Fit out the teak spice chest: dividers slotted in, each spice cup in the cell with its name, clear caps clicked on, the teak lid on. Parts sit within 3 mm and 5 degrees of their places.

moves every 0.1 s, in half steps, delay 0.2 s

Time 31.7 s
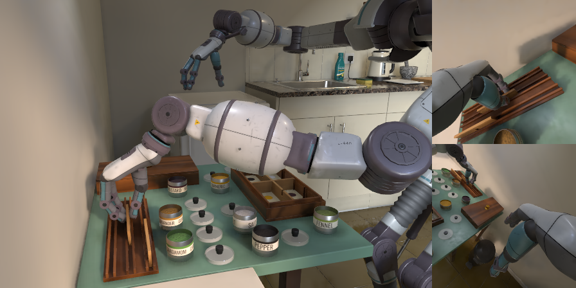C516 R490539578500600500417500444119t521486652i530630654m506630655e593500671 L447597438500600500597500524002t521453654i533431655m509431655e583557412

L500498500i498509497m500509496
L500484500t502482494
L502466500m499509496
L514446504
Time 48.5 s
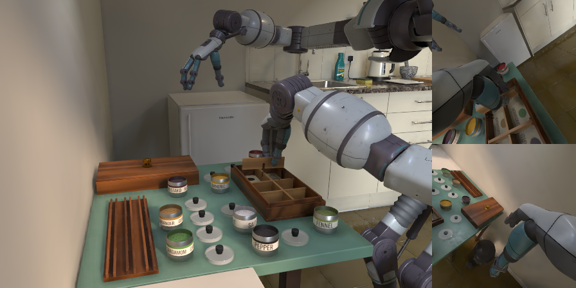C516 R490539578500600500417500444119t521486652i530630654m506630655e593500671 L542587502495600507521508403001t521452653i533431655m508432654e613568388

L506508502
L504506500500502500500
L500504496500502496500
L500506496500504494500
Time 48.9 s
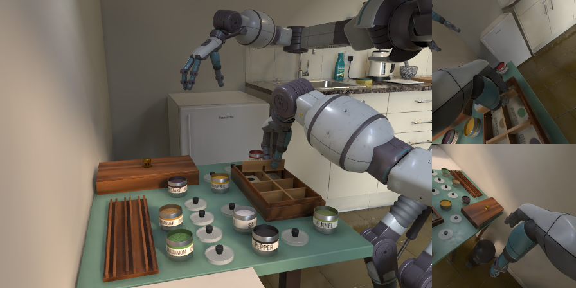C516 R490539578500600500417500444119t521486652i530630654m506630655e593500671 L543589502493600507521509403001t521452653i533431655m508431654e615569388

L500504498502504494500
L498502500502500496500
L498502502500496496500
L500502500500496498500t501483494
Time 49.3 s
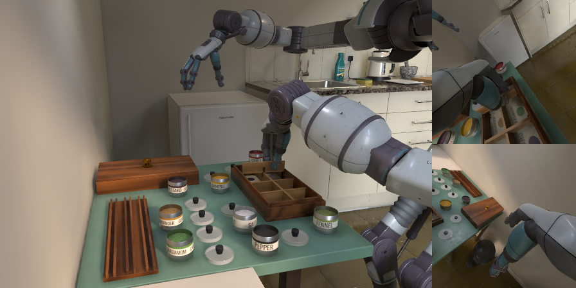C516 R490539578500600500417500444119t521486652i530630654m506630655e593500671 L543590501497600508519509402001t521452653i533431655m508432654e614568388

hold
L500500500500498500500
L500500500500496498500
hold
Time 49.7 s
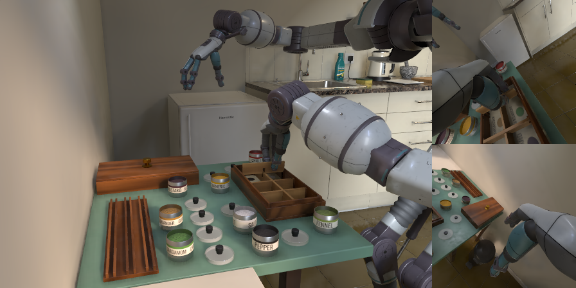C516 R490539578500600500417500444119t521486652i530630654m506630655e593500671 L543590501498600508521509403001t521452653i533431655m508432654e615569388

L500502500
L500502500500502498500
L498504500502502496500
hold
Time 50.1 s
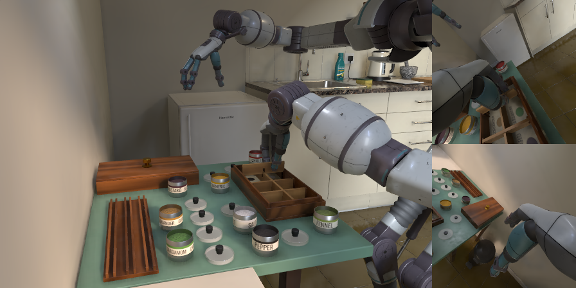C516 R490539578500600500417500444119t521486652i530630654m506630655e593500671 L543590501499600508523508403001t521452653i533431655m508432654e615569388

hold
hold
L500510500
L498520500
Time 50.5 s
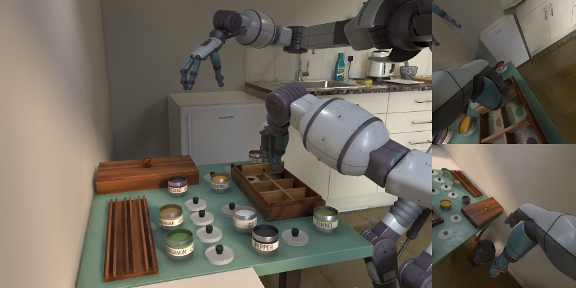C516 R490539578500600500417500444119t521486652i530630654m506630655e593500671 L543591501501600509522509403001t521452653i533431655m508432654e615569388

L498526500
L500524500t501487496i499507498m500506498
L500520500t500496499i500502499m500502499
L500516500500500502500t500501500i500499500m500500499
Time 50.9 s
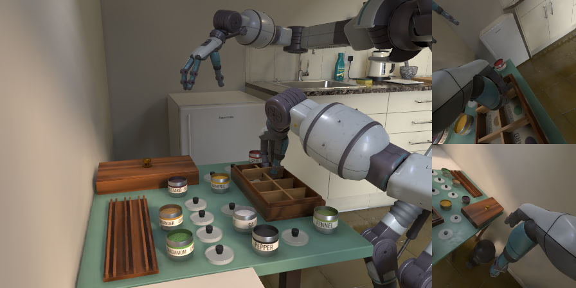C516 R490539578500600500417500444119t521486652i530630654m506630655e593500671 L542595501501600509522509403001t521452653i533431655m508432654e616570389

Lm500499500
Li500499500
L500502500t500500499i500499500m500499500
Lt500502500i500497500m500497500
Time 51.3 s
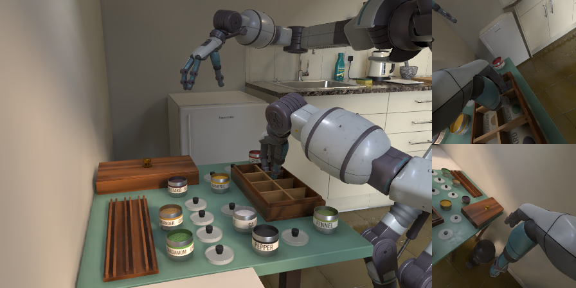C516 R490539578500600500417500444119t521486652i530630654m506630655e593500671 L542598501500600509522509403004t521455653i534430655m509430655e617571389

Lt500507500i500494500m500492500
Lt500507500m500494500
Lt500504500
hold
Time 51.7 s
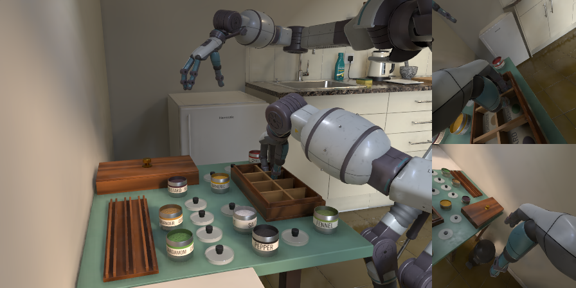C516 R490539578500600500417500444119t521486652i530630654m506630655e593500671 L542598501500600509522509403013t521459653i534425655m509425655e617571389

L500496500
L500480500
L500462500
L500444500
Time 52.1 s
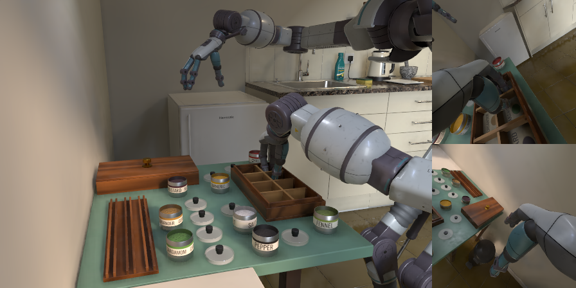C516 R490539578500600500417500444119t521486652i530630654m506630655e593500671 L542597501500600509522509403018t521461653i534423655m509423655e617571389

L500436500
L500444500
L500464502
L500482500
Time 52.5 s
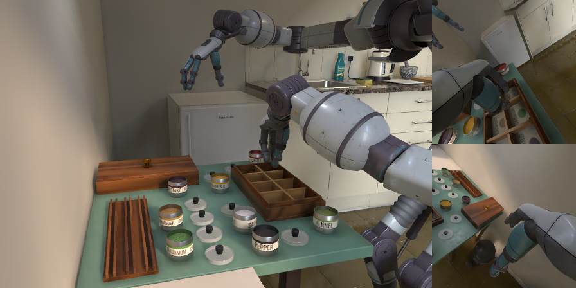C516 R490539578500600500417500444119t521486652i530630654m506630655e593500671 L542585501499600509522509403018t521461653i534423655m509423655e613568388

hold
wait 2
Lt501501501i500497501m500501499
Lt500512503i499484503m499509493
Lt500530503i495466503m498522471
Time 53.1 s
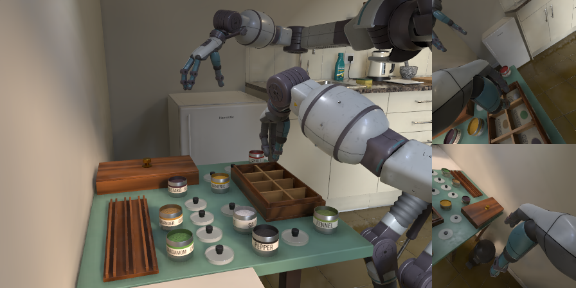C516 R490539578500600500417500444119t521486652i530630654m506630655e593500671 L542582501500600509522509403018t521461653i534423655m509423655e611566388

Lt501540500i491458498m499521453
Lt501539496i492466495m500511456
Li492481495m501500471
Li496492497m501499487
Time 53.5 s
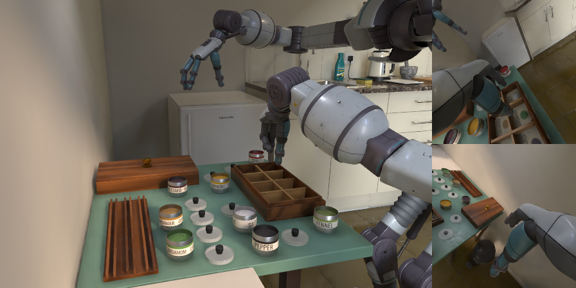C516 R490539578500600500417500444119t521486652i530630654m506630655e593500671 L542582501500600509522509403052t521489656i529389658m507445623e611566388

Lm501499494
hold
Lt499496501i499501500
L504494488t499492501i499504500
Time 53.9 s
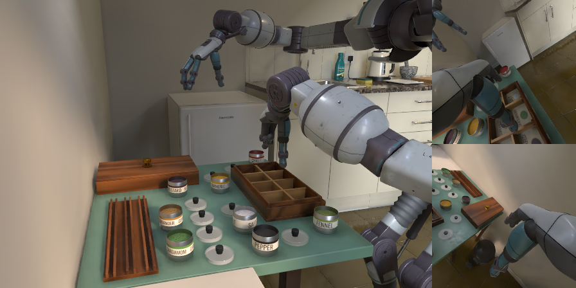C516 R490539578500600500417500444119t521486652i530630654m506630655e593500671 L542582501500600509522509403083t522513652i522373654m508446594e611566388

L508488470498498500500t500490501i500506500
L515488446498488500500t500490500i500506499
L519494430498474498500t500490500i500507499
L523498416496468498500t500490500i500508500
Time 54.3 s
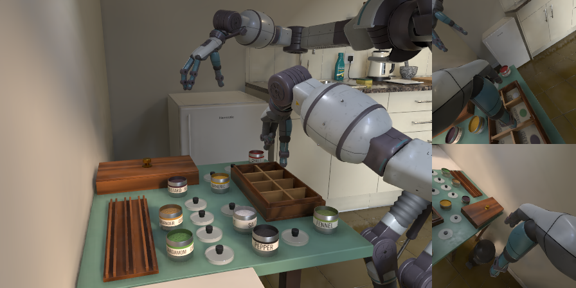C516 R490539578500600500417500444119t521486652i530630654m506630655e593500671 L543580498500600509523508403072t521505653i521380656m509445593e613565386

L527500408496470498500t500489500i500510500
L527500404496472498500t500489500i500511500
L525502404496472498500t500499500i500499500
L525500404496470498500t500494500i500505500m500500498
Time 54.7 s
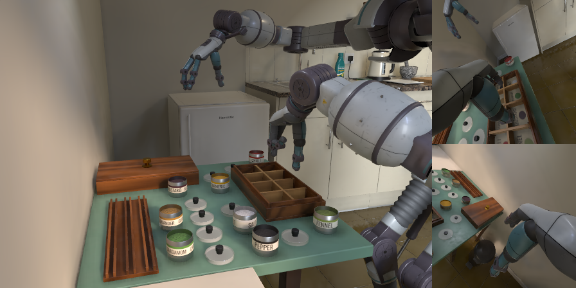C516 R490539578500600500417500444119t521486652i530630654m506630655e593500671 L548579481499600506543506410054t521492653i522391655m509445593e628561373

L527500404496470498500t500500499i500502500m500501500
L527500404496472500500t500497500m500500501e589442445
L525502404496472500500t500499500i500502500m500500501
L523506410496470498500t500491500i501509500m500500498
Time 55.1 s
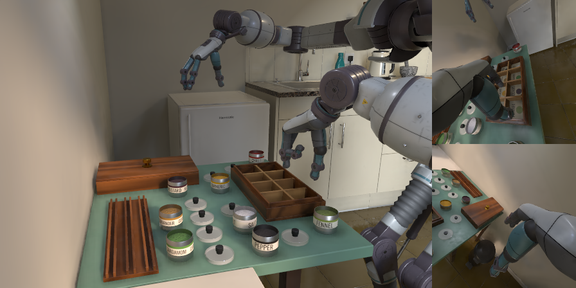C516 R490539578500600500417500444119t521486652i530630654m506630655e594500671 L554579460500600504562503421044t521486653i521398655m509446592e647553360

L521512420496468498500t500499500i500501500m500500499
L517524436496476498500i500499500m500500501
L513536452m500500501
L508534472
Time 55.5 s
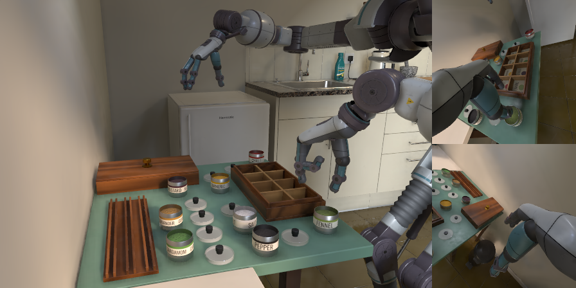C516 R490539578500600500417500444119t521486652i530630654m506630655e594500671 L559581440500600501578501437036t522481653i522403655m509446592e665540351

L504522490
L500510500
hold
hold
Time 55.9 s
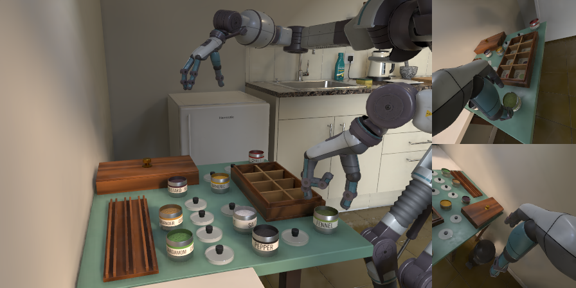C516 R490539578500600500417500444119t521486652i530630654m506630655e593500671 L561587433500600500581500441041t521484653i522400655m509446593e672536349

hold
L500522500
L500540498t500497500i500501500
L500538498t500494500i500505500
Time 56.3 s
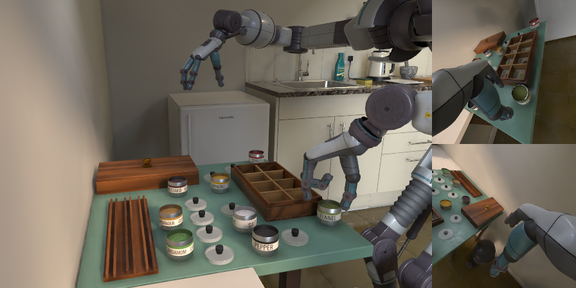C516 R490539578500600500417500444119t521486652i530630654m506630655e593500671 L561587434500600500581500441041t521484653i522400655m509446593e672536349

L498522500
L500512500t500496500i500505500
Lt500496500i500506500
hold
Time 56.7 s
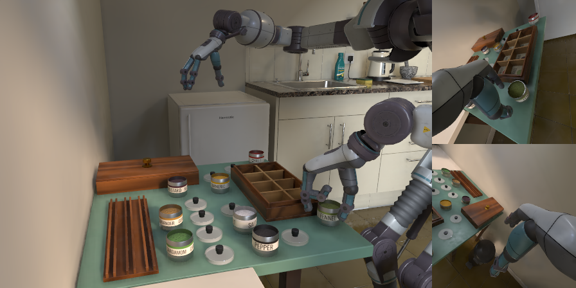C516 R490539578500600500417500444119t521486652i530630654m506630655e593500671 L561594433500600500581500441035t521480653i522404655m509446593e672539350

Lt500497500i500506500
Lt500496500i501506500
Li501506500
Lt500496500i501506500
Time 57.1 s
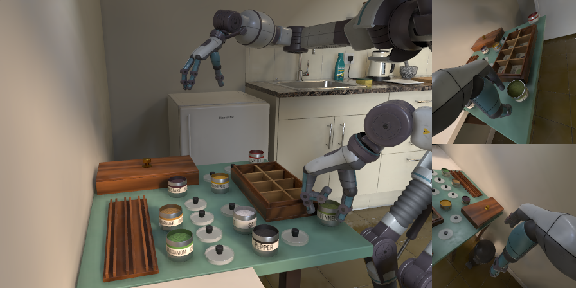C516 R490539578500600500417500444119t521486652i530630654m506630655e593500671 L561595433500600500581500441028t521476653i522410655m509446593e673539350

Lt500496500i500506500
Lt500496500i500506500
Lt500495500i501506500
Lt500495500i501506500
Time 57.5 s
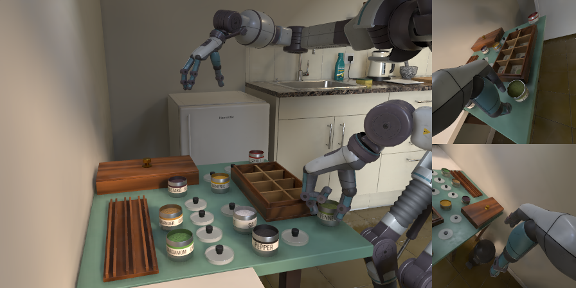C516 R490539578500600500417500444119t521486652i530630654m506630655e593500671 L561595433500600500581500441019t521471653i523418655m509446593e673539350

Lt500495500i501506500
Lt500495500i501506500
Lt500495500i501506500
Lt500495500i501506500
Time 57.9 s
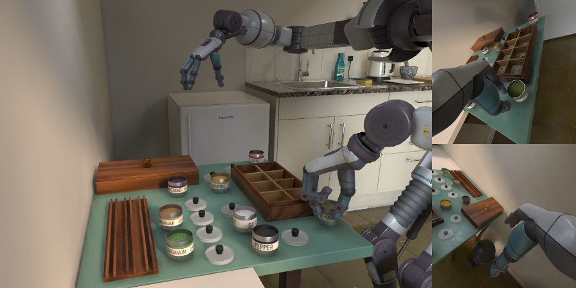C516 R490539578500600500417500444119t521486652i530630654m506630655e593500671 L561595433500600500581500441010t522466653i524425655m509446593e673539350

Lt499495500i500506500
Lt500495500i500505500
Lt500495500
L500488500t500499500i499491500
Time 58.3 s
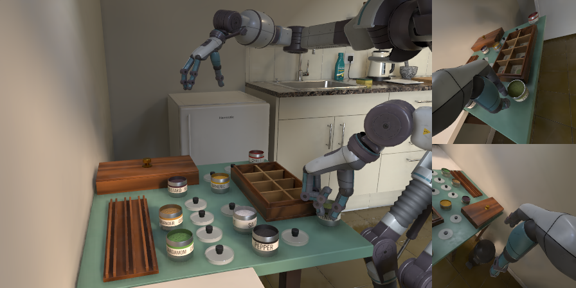C516 R490539578500600500417500444119t521486652i530630654m506630655e593500671 L561595433500600500581500441000t522460653i525432656m509446593e673539350

L500462502t500504500i498485501
L502448506500494502500t500508500i498485500
L508456514500484500500t500511500i499489499
L512474522500474500500t500511500i499491499
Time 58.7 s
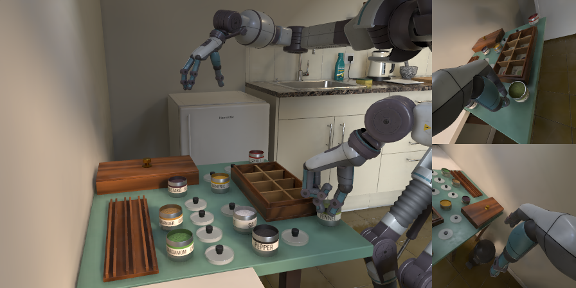C516 R490539578500600500417500444119t521486652i530630654m506630655e593500671 L561591433500600500581500441000t521457653i524427656m509446593e672538350

L514490528500466500500t500511500i499490500
L516500528500466500500t500511500i499489500
L516508526500470500500t500512500i499489500
L512512520500476500500t500511500i499490500
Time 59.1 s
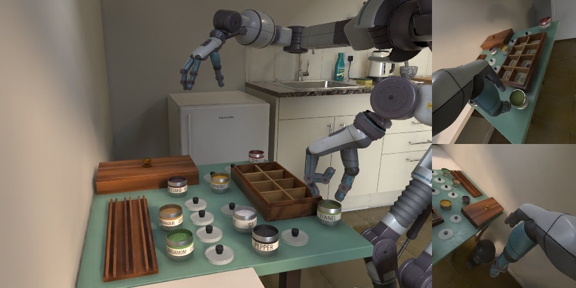C516 R490539578500600500417500444119t521486652i530630654m506630655e593500671 L563585438500600500590500456021t521470653i522413655m509446593e672540351

L506514510t500507500
L502512502
hold
L500502500
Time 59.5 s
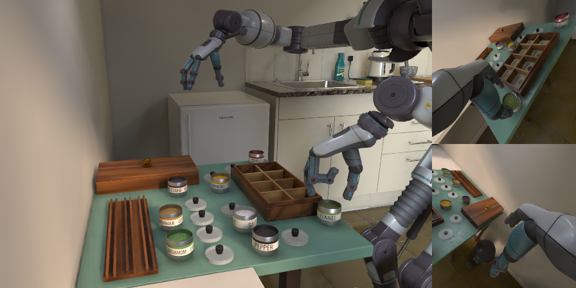C516 R490539578500600500417500444119t521486652i530630654m506630655e593500671 L566587442500600500596500472040t521483653i521401655m509446593e672547354

hold
hold
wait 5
L500518498
L500536498t500496500i500502500
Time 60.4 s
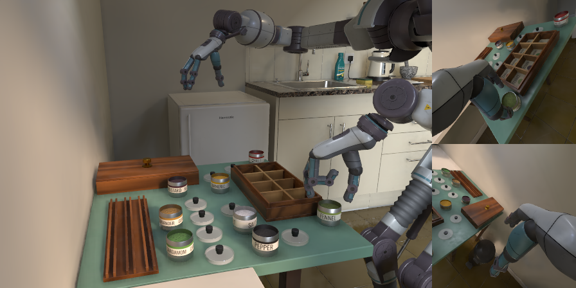C516 R490539578500600500417500444119t521486652i530630654m506630655e593500671 L566588442500600500596500472041t521484653i521400655m509446593e672547354

L502534498t500493500i500505500
L500520498i500505500
L500510500t500500499i500506500
Lt500502500i500506500
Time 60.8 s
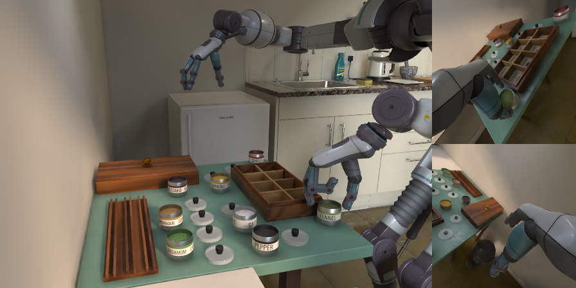C516 R490539578500600500417500444119t521486652i530630654m506630655e593500671 L566593441500600500596500472037t521481653i521402655m509446593e674548355

Li501506500
Li501506500
Lt500497500i500503500
Lt501492499i501506499m500500497
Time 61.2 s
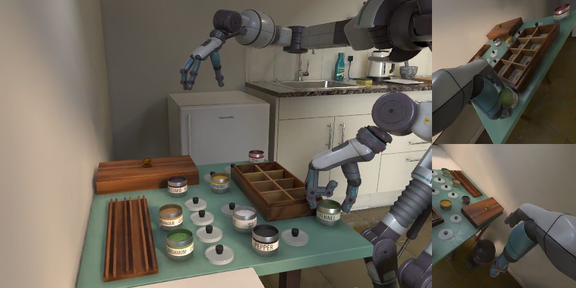C516 R490539578500600500417500444119t521486652i530630654m506630655e593500671 L566594441500600500596500472033t521481653i522409655m509446593e674549355

Lt501488499i501509498m500501496
Lm500500496
L500496500t501488499i501511498m500500496
L500478500m500500496
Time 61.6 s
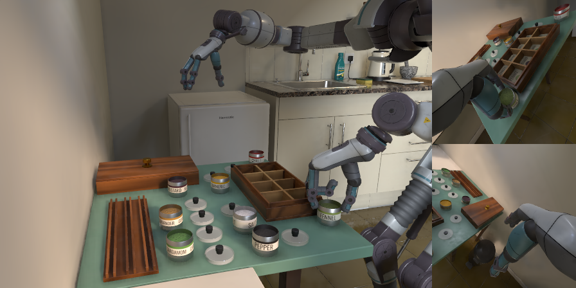C516 R490539578500600500417500444119t521486652i530630654m506630655e593500671 L566594441500600500596500472031t521480653i522411655m509446590e674549355

L500456502m500500496e486480490
L496432506
L490422512500502500500m500500496
L480440532500512500500
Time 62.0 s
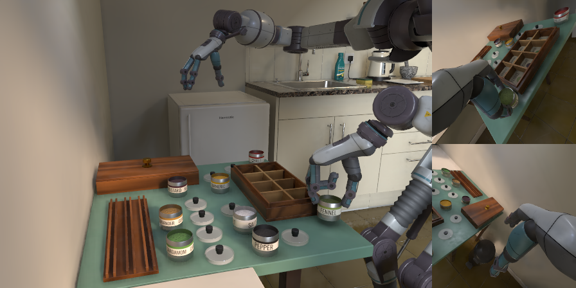C516 R490539578500600500417500444119t521486652i530630654m506630655e593500671 L566590442500600500596500472030t521479653i522411655m509446585e673547354

L465468549500524500500m500500496
L457490561500530500500
L455500561500530500500m500499498
L465508549500522500500
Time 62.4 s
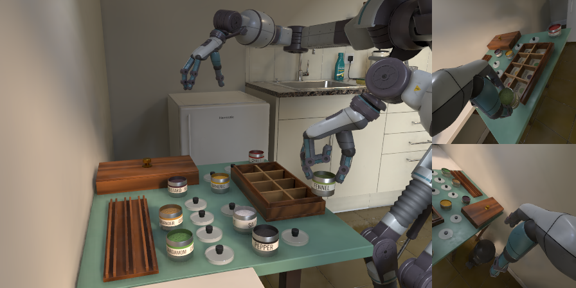C516 R490539578500600500417500444119t521486652i530630654m506630655e593500671 L562577448500600500593500463030t521479653i522411655m509446581e661549356

L477514536500512500500
L490514518
L496510504
hold
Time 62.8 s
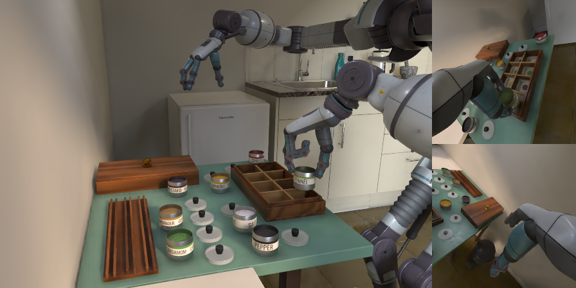C516 R490539578500600500417500444119t521486652i530630654m506630655e593500671 L554579459500600500586500448031t521479653i522411655m509445579e648557363

hold
hold
L498520498
L498540494
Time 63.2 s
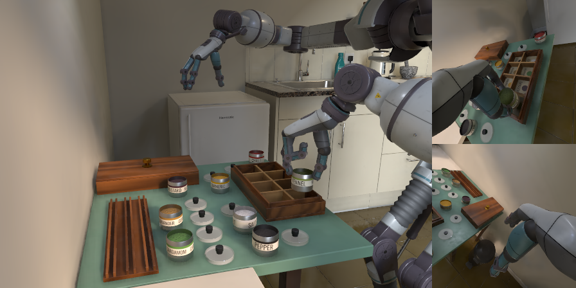C516 R490539578500600500417500444119t521486652i530630654m506630655e593499671 L553580459500600500586500448031t521479653i522411655m509445579e648558363

L498548494
L500544498t500491499i501508499m500499500
L500532500t500497500i500503500m500499500
L500520500t500501500i500499500m500501500
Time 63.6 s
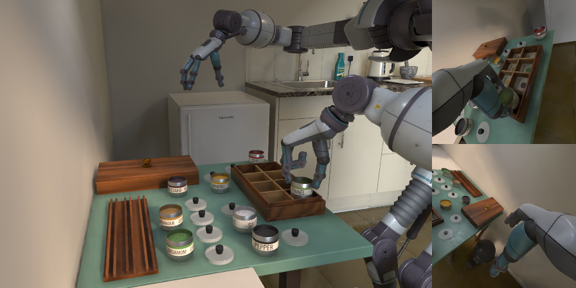C516 R490539578500600500417500444119t521486652i530630654m506630655e593499671 L553587459500600500586500448031t521479653i522411655m509445579e651559364

L500514500m500501500
Lt500501500
L500510498502500500500t501502500i500500499
L500508498t501504500i500498499
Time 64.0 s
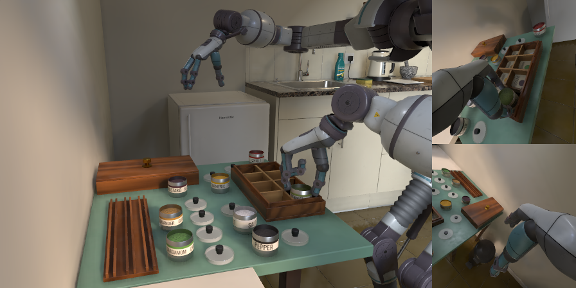C516 R490539579500600500417500444119t521486652i530630654m506630655e593499671 L553591459500600499586499448032t520479653i522409655m509445579e652560365

Lt501506501i499496500
Lt501507500
Lt501507500i500499500
Lt501508500
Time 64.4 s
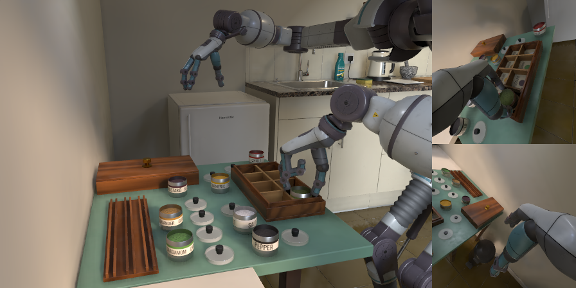C516 R490539578500600500417500444119t521486652i530630654m506630655e593500671 L553591459501600499586499448034t521480653i522406654m509445579e651560365

L502504498t501508501
L498486492
L490466480t501508500i500496500m500500503
L471466452502498502500t500501500i500494501m500500507
L453480425500496500500t500497500m500500507
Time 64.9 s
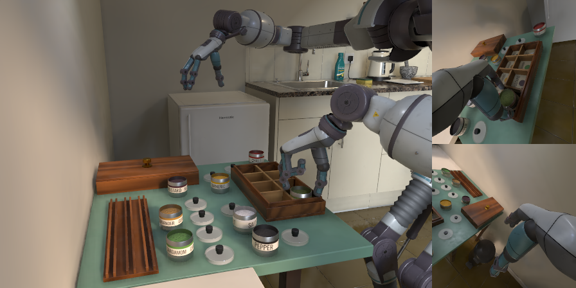C516 R490539578500600500417500444119t521486652i530630654m506630655e593500671 L553590458501600500586499448042t522488654i521406654m509445579e651560364

L445492413500494500500t499494500i500498500m500500508
L443496411m500500507
L443498411500496500500
L443498411500494502500m500500503
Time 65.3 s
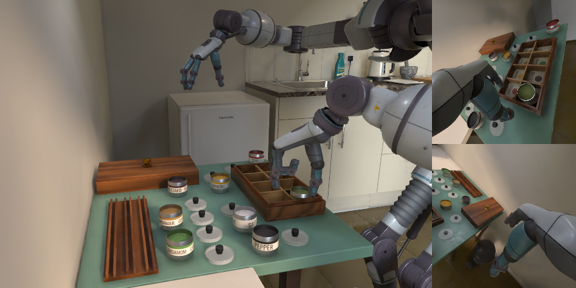C516 R490539578500600500417500444119t521486652i530630654m506630655e593499671 L544585444500600500587500451044t522487654i521400655m509446587e652553360

L443502411500494502500
L445502413500494500500
L453504425
L463510441498496502500
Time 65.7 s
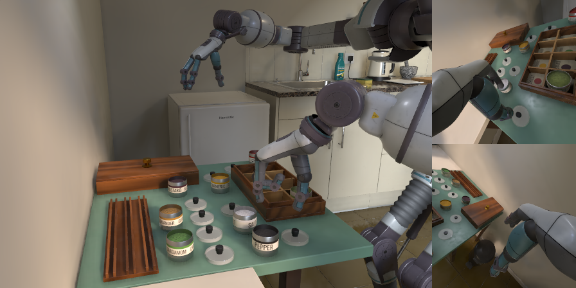C516 R490539578500600500417500444119t521486652i530630654m506630655e593499671 L532585425500600500589500454042t521485653i522400655m509446592e651549357

L479514468498498502500
L494512490
L500508500
hold
